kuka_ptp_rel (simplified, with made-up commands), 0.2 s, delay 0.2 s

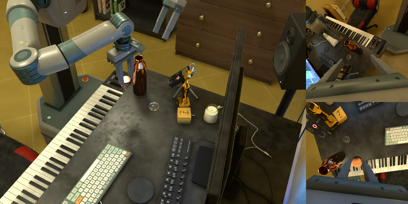R joints 91 49 -80 108 93 -100 -103, 578 -270 189, 1 0 -100, -29 -96 0, 42. L joints 100 30 -93 92 126 -65 97, 606 -7 257, -15 -60 -79, -69 63 -35, 109. Torso joints 638. Camera 1095 -1058 1087, -30 60 -74, 89 46 1

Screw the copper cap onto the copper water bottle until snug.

R: PTP_REL {A1 2.32, A2 -3.63, A3 -0.18, A4 0.13, A5 2.35, A6 0.06, A7 -14.22}
R: GRIP(31.8)
L: PTP_REL {A1 -2.50, A2 1.86, A3 -6.16, A4 7.01, A5 -5.50, A6 19.11, A7 12.66}
L: GRIP(102.9)
